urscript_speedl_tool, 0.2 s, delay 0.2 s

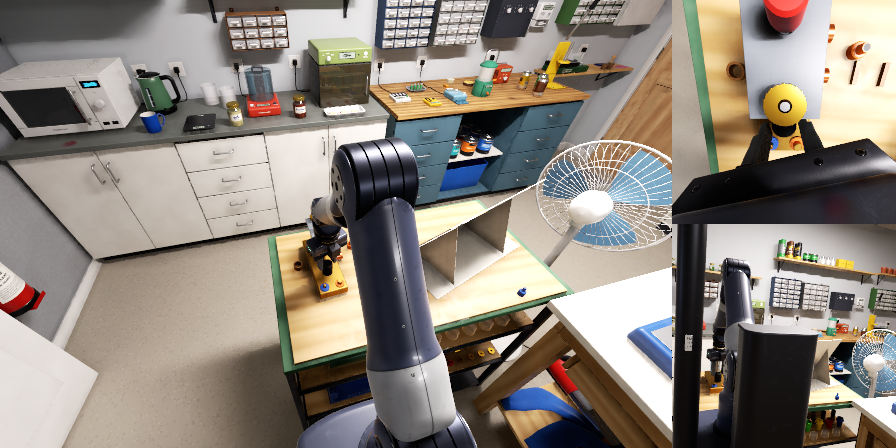R -27 667 550, -3 100 9, 82 -3 57, 38. Base. Camera 759, 0 68 73, 100 0 0

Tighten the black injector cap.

speedl(in_tool([-0.002, 0.001, 0.005, 0.01, -0.01, -1.03]), a=5)
rq_move(167)
set_base([0.000, 0.000, 0.00])
